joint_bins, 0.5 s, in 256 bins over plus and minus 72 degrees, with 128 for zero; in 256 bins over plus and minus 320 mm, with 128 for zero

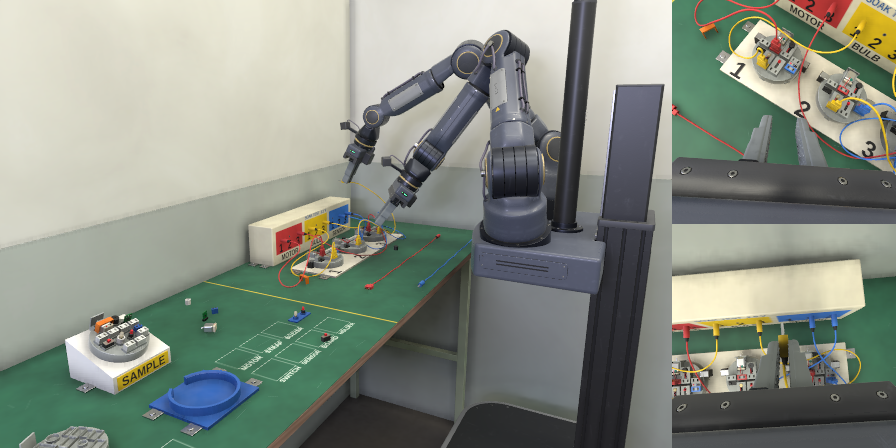R joints -43 53 -43 81 12 33 6, 632 -83 210, 46 0 -89, 1 -100 1, 10. L joints -74 59 -51 123 -41 9 106, 441 80 131, 54 24 -81, 46 -89 5, 26. Torso joints 536. Base. Camera -173 1400 483, 48 -84 -24, -87 -49 -1

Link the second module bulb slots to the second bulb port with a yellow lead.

124 154 132 116 132 120 145 1 143 113 130 121 157 169 138 60 128 128 128 128
